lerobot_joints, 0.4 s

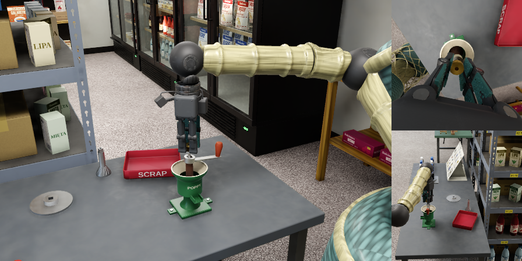R joints 116 33 85 101 -68 -95 -154, 694 -52 206, 0 -1 -100, 67 -74 1, 24. Torso joints 441. Camera -78 490 664, 74 -54 -41, -59 -80 -1
{"j1.pos": 115.9, "j2.pos": 33.5, "j3.pos": 84.7, "j4.pos": 101.2, "j5.pos": -67.6, "j6.pos": -95.1, "j7.pos": -154.3, "grip.pos": 22, "t1.pos": 441.0}

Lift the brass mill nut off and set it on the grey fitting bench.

{"j1.pos": 116.7, "j2.pos": 39.0, "j3.pos": 85.7, "j4.pos": 109.0, "j5.pos": -66.8, "j6.pos": -95.5, "j7.pos": -151.7, "grip.pos": 0, "t1.pos": 442.2}
